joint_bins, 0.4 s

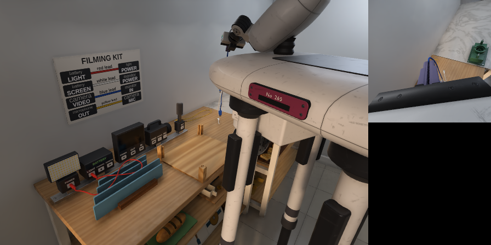R joints 82 110 -43 107 76 -91 62, 706 -210 482, 79 -33 -51, -47 -87 -16, 3. Torso joints 549. Base. Camera -280 520 606, 82 -40 -42, -43 -90 1

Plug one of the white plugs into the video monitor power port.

142 115 132 137 149 122 99 0 128 128 128 128
